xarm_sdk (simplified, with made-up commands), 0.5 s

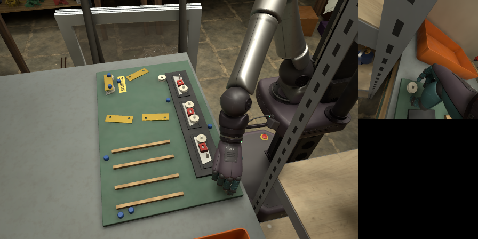R 427 336 47, 0 0 -100, 34 94 0, 27, tips 15 18 124, 15 76 126, 7 44 74, -10 40 66, -22 39 60. Base. Camera 655 669 737, -15 -65 -75, -97 23 1
arm.set_servo_cartesian([427.1, 336.2, 46.6, -179.8, 0.0, 159.9])
arm.set_gripper_position(236)
arm.move_thumb(15.1, 18.1, 124.4)
arm.move_index(15.5, 75.7, 125.8)
arm.move_middle(6.7, 43.8, 74.1)
arm.move_ring(-9.7, 40.2, 65.6)
arm.move_little(-21.7, 39.3, 59.5)
base.move(0.0, 0.0, 0.0)

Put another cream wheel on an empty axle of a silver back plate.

arm.set_servo_cartesian([425.1, 343.8, 32.9, -180.2, -0.1, 159.9])
arm.set_gripper_position(168)
arm.move_thumb(15.2, 21.2, 124.7)
arm.move_index(15.5, 73.1, 126.0)
arm.move_middle(6.5, 43.8, 74.0)
arm.move_ring(-9.6, 40.2, 65.7)
arm.move_little(-21.1, 39.3, 59.5)
